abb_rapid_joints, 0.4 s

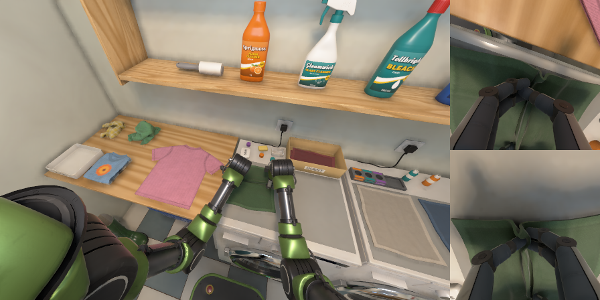R joints -16 17 95 -7 -73 -170, 612 -78 19, 0 1 -100, -99 -10 0, 0, tips 0 -6 141, 12 9 144, -12 9 144. L joints -19 14 100 -20 -79 -150, 584 90 20, 0 0 -100, 97 23 1, 0, tips 0 -2 138, 12 -1 142, -12 -2 143. Torso joints 600. Base. Camera 110 21 757, 66 19 -73, 27 -96 0
T_ROB_R: MoveAbsJ [-16.3,17.4,95.3,-6.7,-73.0,-169.8], vmax, fine, tool0;
T_ROB_R: g_MoveTo 0.0;
T_ROB_R: Set_thumb [0.0,-6.1,140.6];
T_ROB_R: Set_index [11.5,8.9,144.3];
T_ROB_R: Set_middle [-11.5,8.5,143.9];
T_ROB_L: MoveAbsJ [-18.8,14.2,100.0,-20.5,-79.0,-150.5], vmax, fine, tool0;
T_ROB_L: g_MoveTo 0.0;
T_ROB_L: Set_thumb [0.0,-1.6,138.0];
T_ROB_L: Set_index [11.5,-0.9,142.3];
T_ROB_L: Set_middle [-11.5,-1.6,142.8];
Set_torso [600.4];
Set_base [0.0,0.0,0.0];

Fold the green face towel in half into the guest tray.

T_ROB_R: MoveAbsJ [-16.3,18.0,96.9,-6.8,-75.1,-169.8], vmax, fine, tool0;
T_ROB_R: Set_thumb [0.0,14.2,127.9];
T_ROB_R: Set_index [11.5,-11.0,134.6];
T_ROB_R: Set_middle [-11.5,-11.0,134.1];
T_ROB_L: MoveAbsJ [-18.8,14.8,101.4,-20.4,-80.9,-151.2], vmax, fine, tool0;
T_ROB_L: Set_thumb [0.0,-17.6,127.9];
T_ROB_L: Set_index [11.5,14.6,133.7];
T_ROB_L: Set_middle [-11.5,14.8,133.7];
Set_base [0.0,0.1,0.0];
